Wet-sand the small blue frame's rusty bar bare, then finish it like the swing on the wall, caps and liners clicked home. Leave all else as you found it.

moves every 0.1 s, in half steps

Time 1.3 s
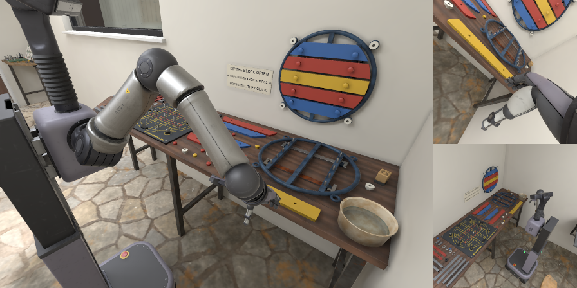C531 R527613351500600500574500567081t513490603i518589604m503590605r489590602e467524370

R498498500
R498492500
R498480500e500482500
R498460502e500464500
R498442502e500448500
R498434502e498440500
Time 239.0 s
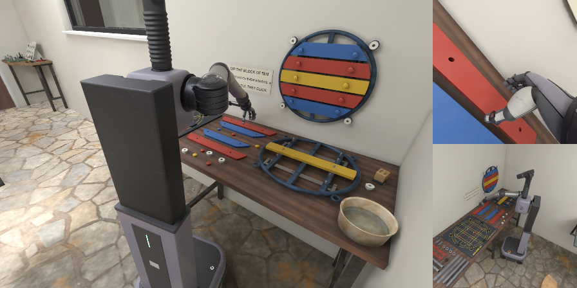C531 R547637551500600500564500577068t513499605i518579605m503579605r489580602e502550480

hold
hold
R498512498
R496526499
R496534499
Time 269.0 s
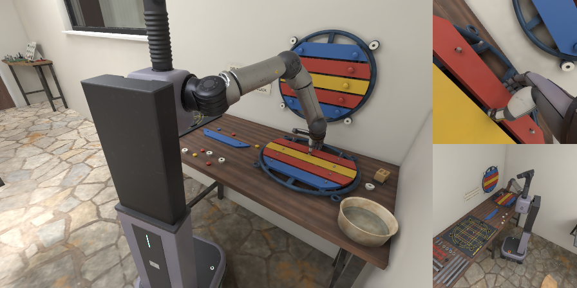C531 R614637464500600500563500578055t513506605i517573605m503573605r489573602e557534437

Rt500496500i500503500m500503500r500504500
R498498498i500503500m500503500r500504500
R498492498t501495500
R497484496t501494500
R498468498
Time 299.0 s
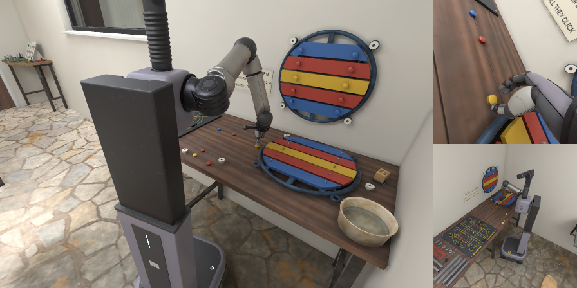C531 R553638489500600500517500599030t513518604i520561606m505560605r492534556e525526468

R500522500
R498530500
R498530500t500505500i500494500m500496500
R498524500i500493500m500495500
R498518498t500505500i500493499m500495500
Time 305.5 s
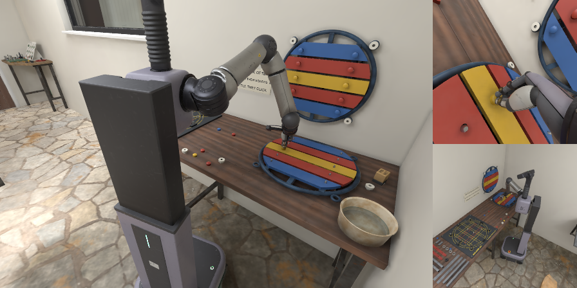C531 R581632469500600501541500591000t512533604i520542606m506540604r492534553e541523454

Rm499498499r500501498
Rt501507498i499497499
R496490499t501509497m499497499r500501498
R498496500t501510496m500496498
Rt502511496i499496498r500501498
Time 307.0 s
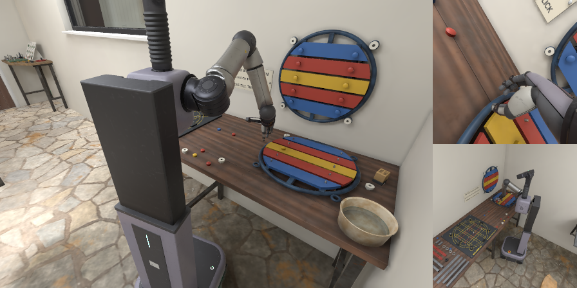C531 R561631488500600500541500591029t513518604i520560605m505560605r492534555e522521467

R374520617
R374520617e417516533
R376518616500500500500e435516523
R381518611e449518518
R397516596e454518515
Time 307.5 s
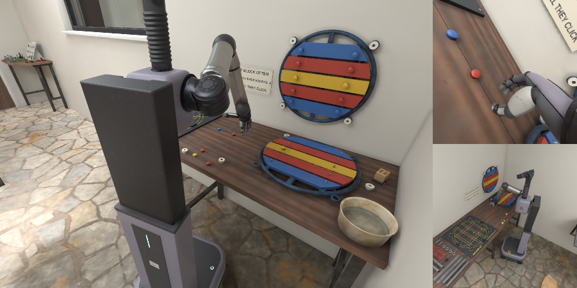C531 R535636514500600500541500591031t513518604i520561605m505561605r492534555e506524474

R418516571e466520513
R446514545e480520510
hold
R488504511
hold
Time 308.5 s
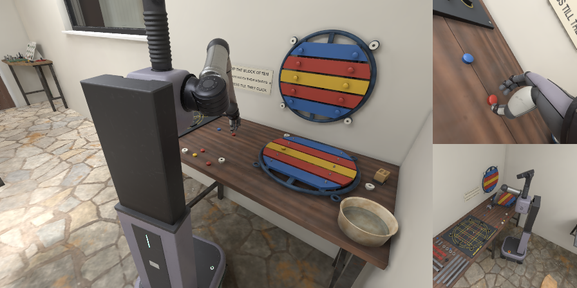C531 R524639524500600500541500591031t513518604i520561605m505561605r492534555e501527476

R500508498
R502520498
R502528498e516524507
R502530500t500504500i500495500m500496500e518526507
R500524498m500495500e517520505
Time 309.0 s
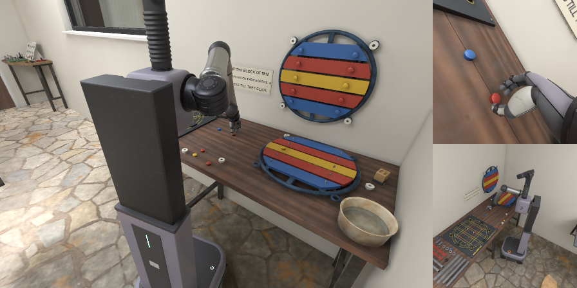C531 R525642523500600500541500591029t513518604i520560605m505560605r492534555e502530477

R500518500t500504500i500494500m500495500e515518503
Rt500504500i500495500m500495500e510506500
hold
R498500498t500503500
Ri499497499m500499499
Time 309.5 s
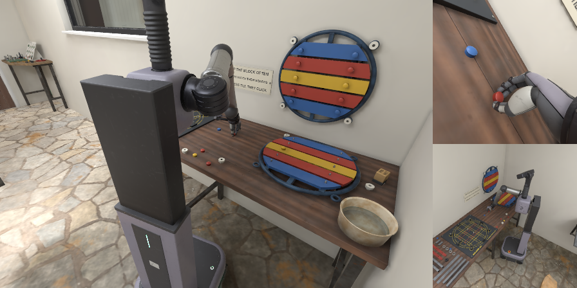C531 R525645524500600500541500591018t513523604i520554606m505553605r492534555e504532477

R498500498t501507498i499495498m500497498r500500498
Rt501512497i499493498m500495498
R498494500t501513496i499493498m500495498r500500497
R502488498i499492498m500495499
R513482491t502510497m500496499r500500498e521484492
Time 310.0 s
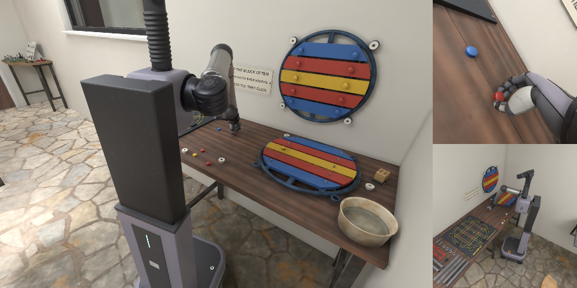C531 R525644523500600500541500591015t512525604i520553605m505551604r492534553e504532477

R531478480t501507498i499493498m500497499r500500498
R563472459r500500498
R594468439t502508498r500500498
R619464423r500500498
R633464412
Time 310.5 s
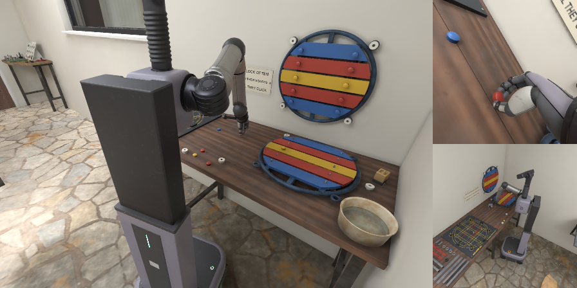C531 R538639516500600500542500591015t513524604i521552605m505551604r492534550e518526471

R639464409r500501498
R641462407
R641462407
R641462407
R641462407t501509498r500501499
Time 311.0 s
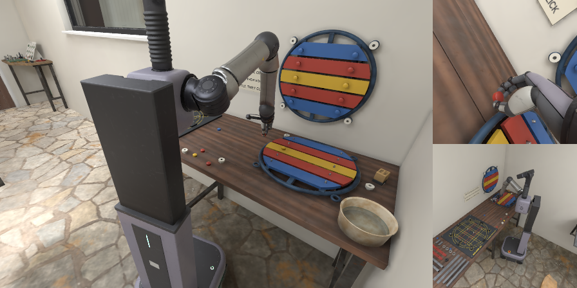C531 R566632498500600500541500591015t513524604i521552605m505551604r492535548e544520450

R637464410t501510497m500497499
R624468416t502512497i498493498m500496499r500501499
R604474430t502513496i498492497
R568492452
R536506475
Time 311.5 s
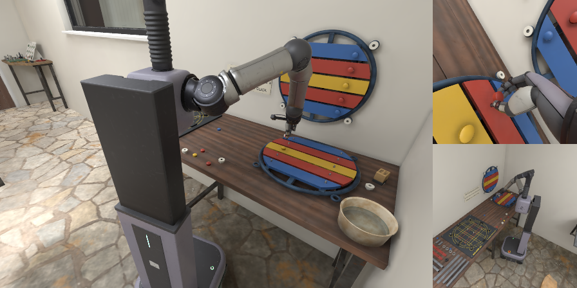C531 R590626483500600500541500591015t513525604i520553605m505551605r492536547e559524421

R513512491t502510497i499493498
Rt501508499i499494499m500497499
Rt501508498
R498500498
Rm500498499
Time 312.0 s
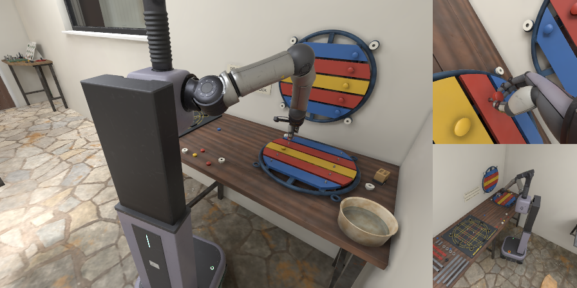C531 R592628482500600500541500591015t513524604i520553606m506551605r492536547e560527419

Rt501507498
R498500500i499495498
R500508500r500500501
R500518500t501508498i499494498
R500524500t501509498
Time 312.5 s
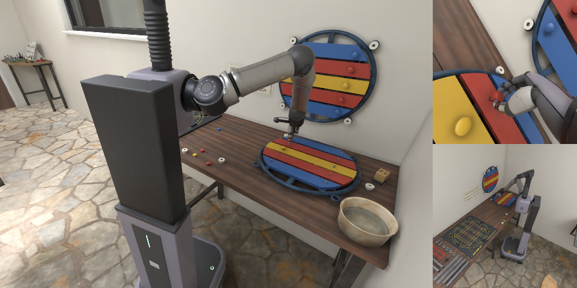C531 R592629482500600500541500591015t513524604i520553605m506551605r492536547e560528419

R500524502
R500520502r500500499
R498516500m499497499
hold
hold
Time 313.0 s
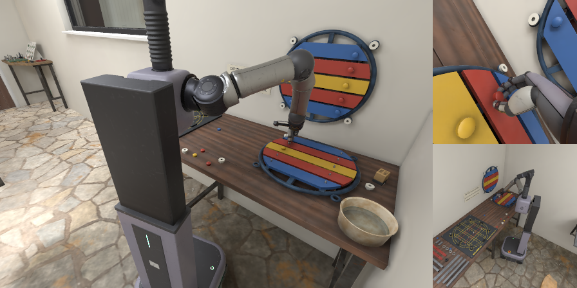C531 R592633482500600500541500591015t513524604i521553605m505551605r492536547e561531421

hold
hold
R498502500t501506499i499495499m500498499
R498504500t500502500i500498500m500499500
Rt500499500i500501500m500501500
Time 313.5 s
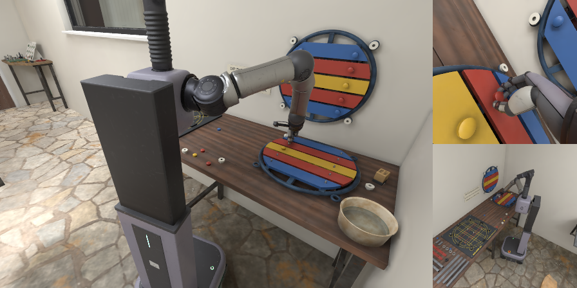C531 R592634482500600500541500591016t513524604i521553606m505551605r492536546e561531421

Rt500498500i500502500m500502500
Rt500497500i500504500m500504500
R498496498t500496500i500504500m500505500
R498482498i500505500m500507500r500499504
R498468498t500506500i499493499m501496500r500498509
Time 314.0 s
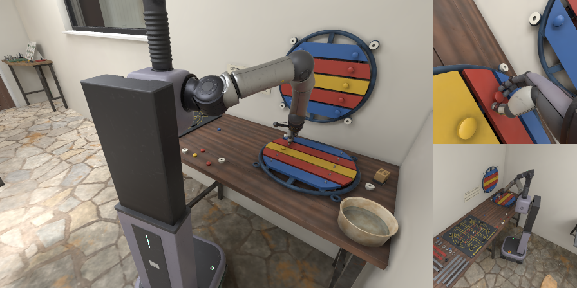C531 R592634482500600500541500591024t512520604i521557606m505556605r492536547e561531421

Rt500506500i499493499m501496500
Rt500506500
Rt500505500i500495500m500495500
R498498500t500504500
Rt500504500i500496500m500495500
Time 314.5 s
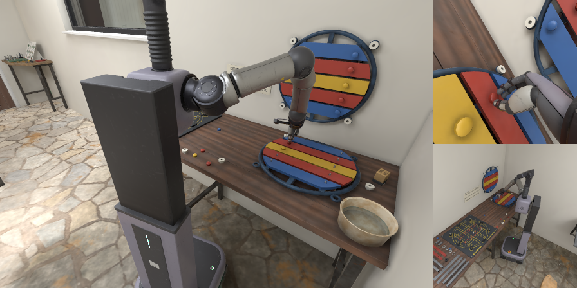C531 R592630482500600500541500591011t513527605i520550605m506551605r492534555e561529420

Rt500505500i500495500m500495500
Rt500505500i500495500m500495500
Rt500505500i500495500m500495500
R498502500t500505500m500496500
R498510500t500503499m500499499
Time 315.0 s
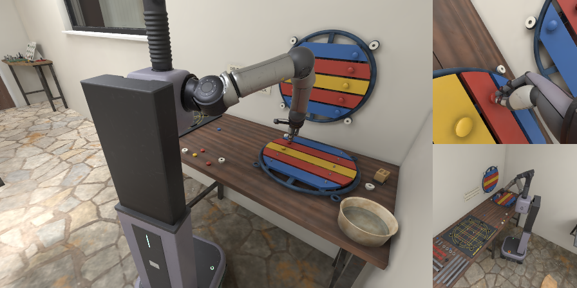C531 R592631482500600500541500591000t513534605i520543606m506543605r492534555e561529420

R498530500t501508497i499496498m499496498r500500499
R498544498t501513495i498493497m499493497r500500497
R497546496t501509498i499496499m500496499
R499538496t501509497m500498499
R502508498r500500498
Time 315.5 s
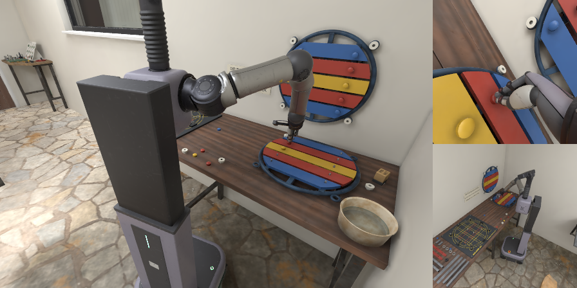C531 R592632482501600502541498591000t512534605i520540605m505541604r492534553e561531420

R502478498
R500470498
Rr500501499
R493478497t501508497m500497499
Rt501509497i499497499r500501499
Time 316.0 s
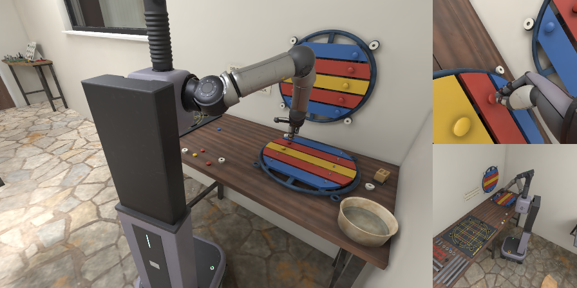C531 R592629482500600500541500591000t512535604i520540605m505541605r492535551e560527419

Rt501511496i498496498m499496498
Rm499495497r500500498
Rt502512495i498495498r500500498
Rt502513495m500494497r500501498
R482500510500498500500t502510496i499496498m500497498r500501500
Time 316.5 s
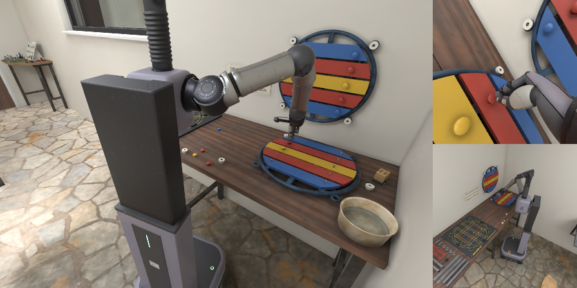C531 R592628482500600500541500591000t512537604i520541605m505541604r492535548e560527419

R455504529500494500500t501498499i501506500m500506500r500499503
R419506553500490500500t501485500i501516501m500516501r500498506
R388510575500486500500t500481501i501518501m500519501r500498506
R368512587500484500500i500514500
R359514593500482500500m500506500r500500502
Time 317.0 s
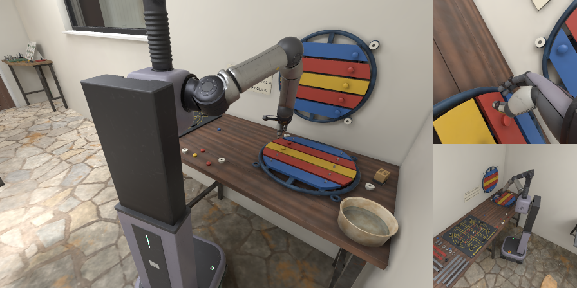C531 R577630492500600500535500594026t513521604i521558606m505559605r492534555e554522434

R356514594500482500500t500497500
R353514592500482500500
R353514592500482500500
R353514592500482500500
R354516594500482500500
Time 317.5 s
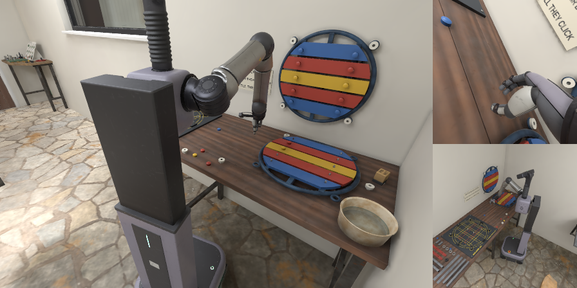C531 R552632508500600500525500597030t513518604i520561605m505561605r492534555e536521458

R354514594500482500500
R354514594502482500500
R353514592500482500500
R357514592502482502500
R361512589500482502500
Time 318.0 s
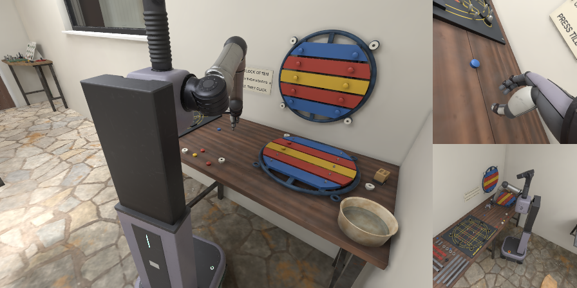C531 R521636529501600500512500599030t513518604i520561605m505561605r492534555e515526472

R381512577500484502500
R407512557500488500500
R440512534
R469508516502496500500
R487504507
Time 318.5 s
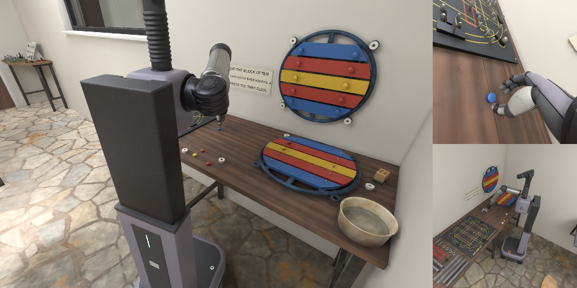C531 R504638540500600500504500600030t513518604i520561605m505561605r492534555e503532477

hold
R498498500
hold
hold
hold
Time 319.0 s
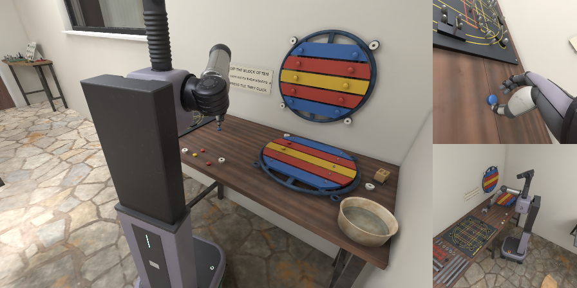C531 R503638541500600500504500600030t513518604i520561605m505561605r492534555e503532477

hold
R502498498
hold
hold
hold
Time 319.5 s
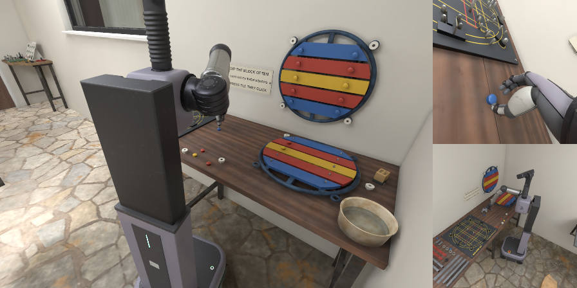C531 R504638541500600500504500600030t513518604i520561605m505561605r492534555e503532477

hold
R500510500
R500522500
R500532500
R498532498t500505500i500495500m500496500
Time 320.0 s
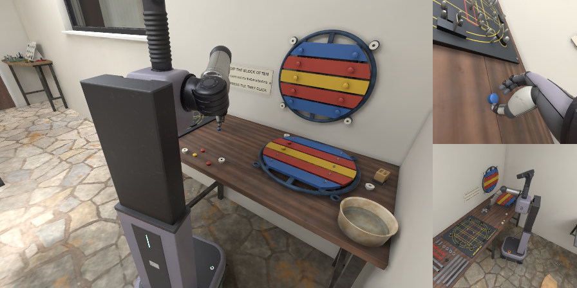C531 R504641541500600500504500600030t513518604i520561605m505561605r492534555e503535478

R498526500m500495500
R498518498t500505500i500494500m500495500
R500510498t500504500i499495500m500495500
Rt500501500i499499500m500499500
Rt500506499i499497499m500497499r500500499
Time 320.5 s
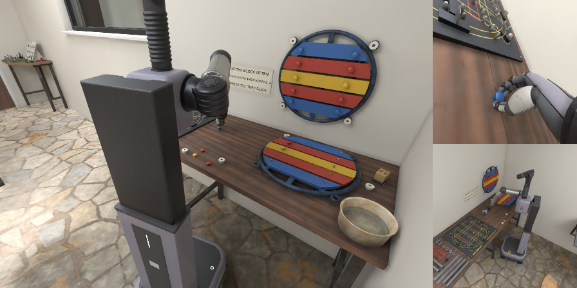C531 R504645541500600500504500600019t513523605i520554606m505554605r492534555e503538478

Rt501511497i499495498m500496498r500500497
Rt501513496i499493498m500494498
hold
R498496500t501512496i499492498m499495498r500500498
R502490500r500500498
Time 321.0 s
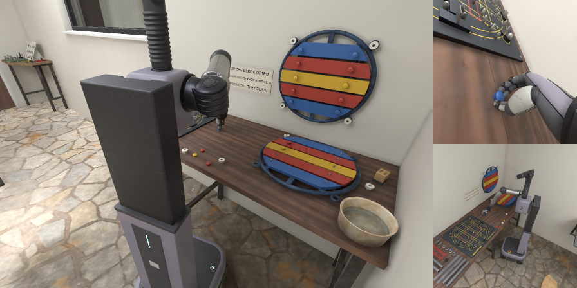C531 R504645540500600500504500600015t513526604i520554605m505553605r492534552e503538478

R513484493500504500500t500508498i500494499m500497499r500500498
R533478483500510500500r500500498
R568476464500518500500t501507498i499494498r500500498
R604474449500526500500r500501498
R630474435500530500500
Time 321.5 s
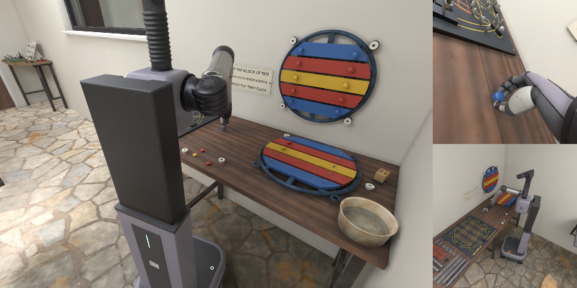C531 R510642538500600500509500600015t512525604i520553605m505553605r492534549e507533477

R645472428500534500500
R652472423500536500500t502509498r500501499
R653472421500536500500
R653470421500536500500
R653470421498536500500
